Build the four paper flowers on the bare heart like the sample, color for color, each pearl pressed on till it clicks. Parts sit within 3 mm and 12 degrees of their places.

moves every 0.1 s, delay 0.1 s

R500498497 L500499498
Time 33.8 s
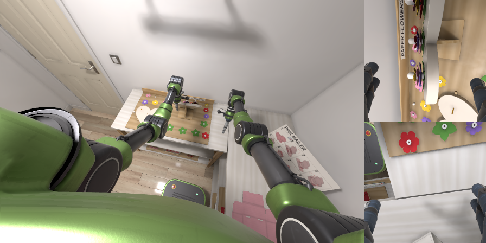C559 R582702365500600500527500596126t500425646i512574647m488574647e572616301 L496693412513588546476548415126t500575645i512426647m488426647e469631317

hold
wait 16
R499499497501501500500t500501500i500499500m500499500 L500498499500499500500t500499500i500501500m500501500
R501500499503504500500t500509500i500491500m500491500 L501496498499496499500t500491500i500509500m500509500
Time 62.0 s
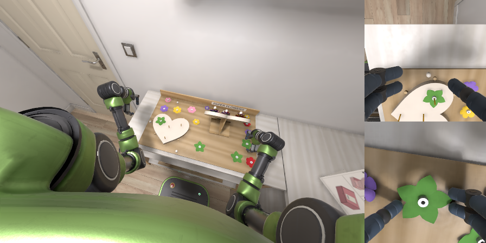C559 R612697322500600500497500400062t500460639i512539640m488540640e563655234 L425659367500600500536500593062t500540639i512461640m488461640e443651283

hold
R500504499t500508491i500492491m500491491
R500507499t500512491i500488491m500488491
R500508499t500511492i500489492m500489492
Rt500500499i500501500m500501500
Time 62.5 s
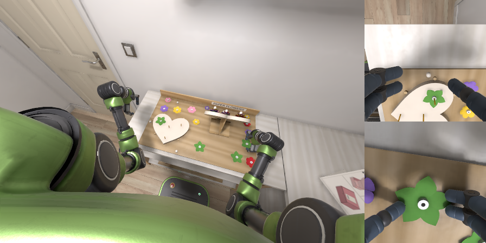C559 R612698322500600500497500400047t500467632i512531634m488531634e563655234 L425659367500600500536500593062t500540639i512461640m488461640e443651283

R500503499i500502501m500502501
Rt500499501
hold
hold
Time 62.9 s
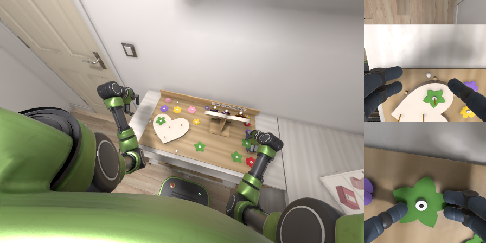C559 R612699322500600501497501400045t500469631i512531632m488531632e563655234 L425659368500600500536500593062t500540639i512461640m488461640e443651284

R500501499
R500498499
R500494499
R499489498
R490484496500498500500t500500499i500500499m500500499 L500499499
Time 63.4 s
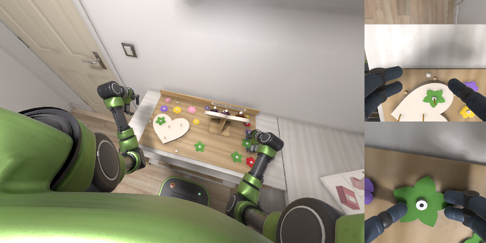C559 R612698322500600500497500400047t500468631i512532633m488532633e563655233 L425659367500600500536500593062t500540639i512461640m488461640e443651283

R477481492501495500500
R460482487501491500500t500502498i500497498m500497498
R447484484501487500500t500503499
R440487484501485499500t500502499i500497499m500497499
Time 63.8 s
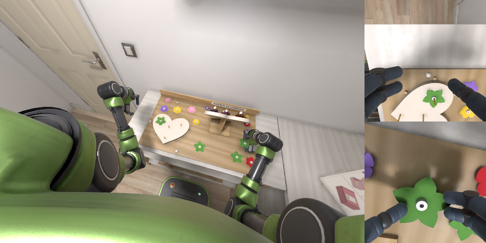C559 R603692319500600501504501400045t500469630i512531631m488531632e560655230 L425659367500600500536500593062t500540639i512461640m488461640e443651283

R437489486501485500500t500501499i500499499m500499499
R436490489501485500500t500503499i500497499m500497499
R435491493501485500500
R435492498501484500500
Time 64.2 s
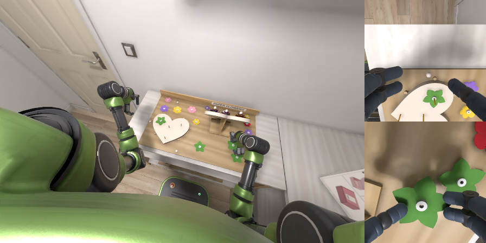C559 R580688315501600502523502403044t500469630i512530631m488530631e556655219 L425659368500600500536500593062t500540639i512461640m488461640e443651283

R435493503500484500500
R435493508500484501500
R435493512500484501500
R436494515500484501500
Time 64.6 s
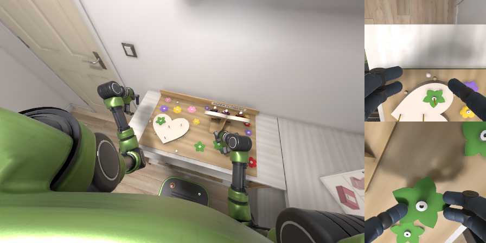C559 R554685317501600503543502410044t500469630i512530631m488530631e558655217 L425659368500600500536500593062t500540639i512461640m488461640e443651284

R436494517499484501500
R437494519499484501500
R437493520499484501500
R437494521500484501500
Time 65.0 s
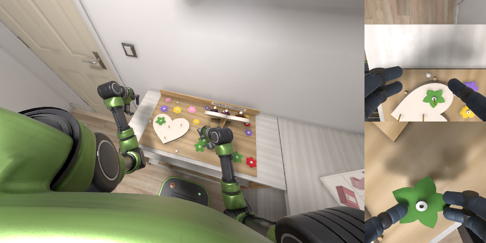C559 R535684322501600502558501419044t500469630i512530631m488530631e559655224 L425659368500600500536500593062t500540639i512461640m488461640e443651283

R437494521500484501500
R437494521500484501500
R438494521499484501500
R438495521499484501500
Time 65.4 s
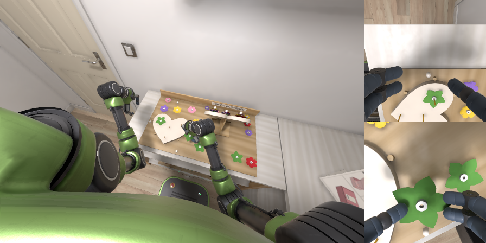C559 R512682330501600502573500432044t500469630i512530631m488530631e555655239 L425659368500600500536500593062t500540639i512461640m488461640e443651283

R438496521500484501500
R438497521500484501500
R440499521500485501500
R448502518500487501500
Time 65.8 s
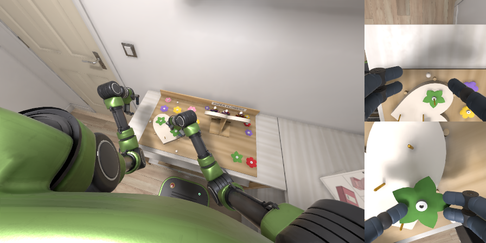C559 R490681337500600500585500447044t500469630i512530631m488530631e545651253 L425659367500600500536500593062t500540639i512461640m488461640e443651283

R459504515500489501500
R476504508
hold
hold
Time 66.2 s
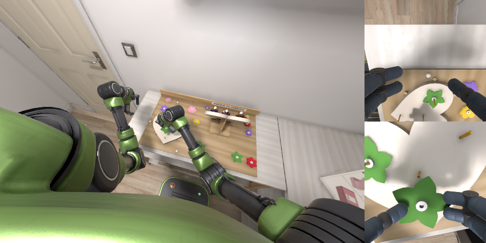C559 R477682342500600500591500458044t500469630i512530631m488530631e537645263 L425659367500600500536500593062t500540639i512461640m488461640e444651283

hold
hold
R508502515
R514506527
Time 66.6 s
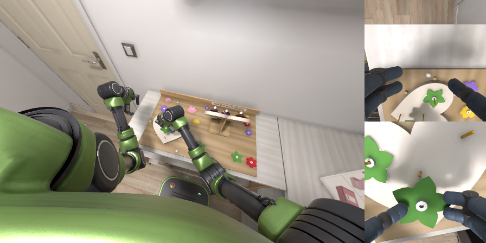C559 R477683344500600500591500458044t500469630i512530631m488530631e537645264 L425659367500600500536500593062t500540639i512461640m488461640e443651283

R514507526
R508507513
R503506503
R501506499
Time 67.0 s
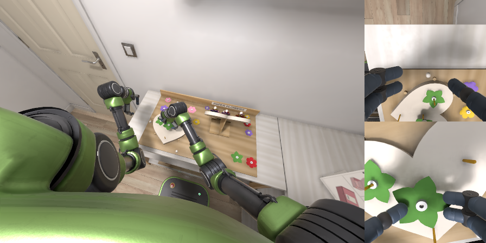C559 R480685350500600500591500458044t500469630i512530631m488530631e537643267 L425659367500600500536500593062t500540639i512461640m488461640e443651283

R501508498
R500511498
R500518499
R501523499
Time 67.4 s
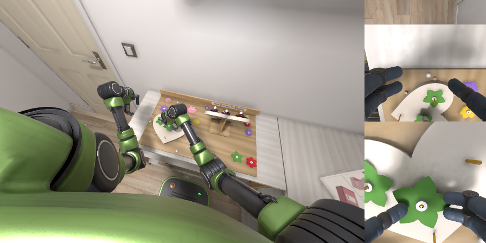C559 R480689350500600500591500458044t500469630i512530631m488530631e537644267 L425659367500600500536500593062t500540639i512461640m488461640e443651283

R501518499
R501509499
hold
hold
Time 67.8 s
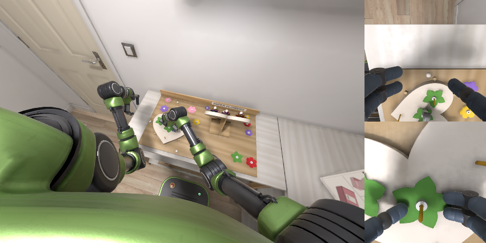C559 R480694350500600500591500458044t500469630i512530631m488530631e538644267 L425659367500600500536500593062t500540639i512461640m488461640e443651283

hold
R500497499t500502500i500499500m500499500
R499495499t500498504i500502504m500502504
R499492500t500494508i500507508m500503505
R499491499t500492508i500505506m500507507
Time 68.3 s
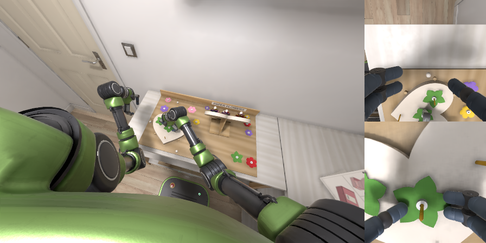C559 R480693350500600500591500458047t500468632i512532633m488531633e537644267 L425659367500600500536500593062t500540639i512461640m488461640e443651283

R500487499t500493505i500506505m500507506
R500482499
R501475499
R503471498
